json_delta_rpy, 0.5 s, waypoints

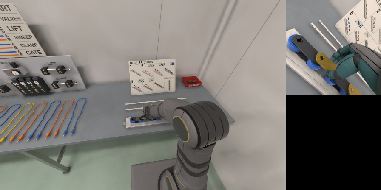R 452 68 56, 1 1 -100, 100 2 1, 24, tips 11 20 105, 17 57 105, 4 57 105. Base. Head -8 43. Camera 21 148 670, 72 -10 -68, -14 -99 0

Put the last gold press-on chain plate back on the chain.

{"arm": {"position": {"x": -2.0, "y": -1.6, "z": -2.2}, "rotation": {"roll": -0.1, "pitch": 0.1, "yaw": -0.1}, "grip": 0.12, "thumb": {"thumb_x": 1.8, "thumb_y": 12.0, "thumb_z": -3.0}, "index": {"index_x": -0.2, "index_y": -6.3, "index_z": -1.6}, "middle": {"middle_x": 0.2, "middle_y": -4.4, "middle_z": -1.3}}}
